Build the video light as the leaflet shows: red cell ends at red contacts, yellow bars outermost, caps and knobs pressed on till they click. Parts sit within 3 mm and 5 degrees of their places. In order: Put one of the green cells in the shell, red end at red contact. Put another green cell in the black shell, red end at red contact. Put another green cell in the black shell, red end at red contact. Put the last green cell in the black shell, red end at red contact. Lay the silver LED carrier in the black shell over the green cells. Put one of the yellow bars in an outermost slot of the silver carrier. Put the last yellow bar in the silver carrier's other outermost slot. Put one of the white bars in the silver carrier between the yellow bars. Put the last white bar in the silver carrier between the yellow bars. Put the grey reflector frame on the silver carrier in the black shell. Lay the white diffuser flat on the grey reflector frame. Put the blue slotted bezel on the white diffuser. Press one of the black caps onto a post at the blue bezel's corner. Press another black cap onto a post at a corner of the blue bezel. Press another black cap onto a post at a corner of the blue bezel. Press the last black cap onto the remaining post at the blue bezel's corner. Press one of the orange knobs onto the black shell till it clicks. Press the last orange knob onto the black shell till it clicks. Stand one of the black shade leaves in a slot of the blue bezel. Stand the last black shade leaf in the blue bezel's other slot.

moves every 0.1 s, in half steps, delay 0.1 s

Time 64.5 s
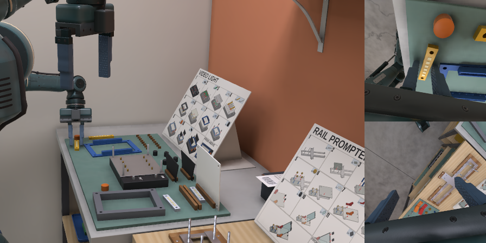C516 R461550468500600499537501593110e421525413 L416655687508593463598499520024e358590656

hold
hold
hold
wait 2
L501484496502492501500
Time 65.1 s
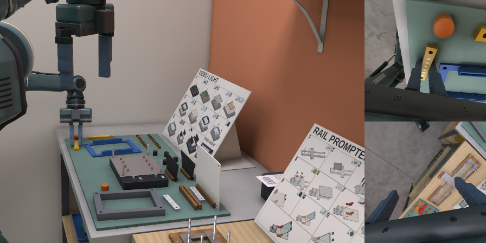C516 R461550468500600499537501593110e421525413 L416655687508593463598499520014e358590656

L503466487503484503500
L508460465505474505500
L512462443505466505500
L518468425505462505500
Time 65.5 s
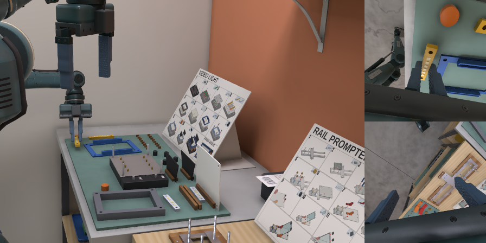C516 R461550468500600499537501593110e421525413 L417648682511594468594501533014e351591652

L523474418505460505500
L528480415505460505500e471510476
L532482416503460503500
L536486415502460501500
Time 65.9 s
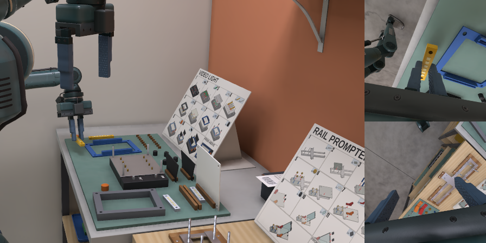C516 R461550468500600499537501593110e421525413 L421643667515596475583501556014e346593648

L543488417504460501500
L547490418502460501500
L551492423502460500500
L556494426501460498500
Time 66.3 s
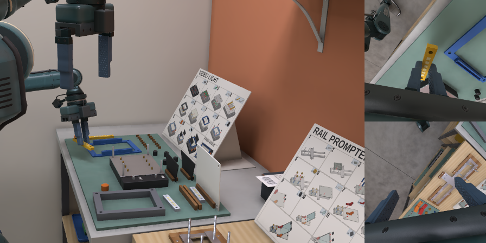C516 R461550468500600499537501593110e421525413 L430641650520597483564501577014e346596646

L559494431501460498500
L564496436501460498500
L567498440501460496500
L571500445499458496500
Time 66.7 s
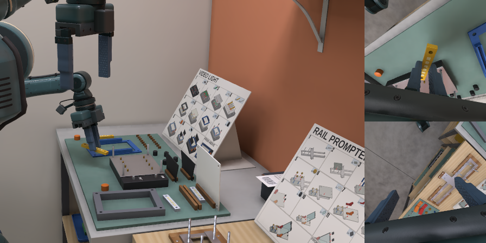C516 R461550468500600499537501593110e421525413 L442640635525596491539498592014e355598650

L572500449499458494500
L574500457499460494500
L575502462499460494500
L577506468498460492500
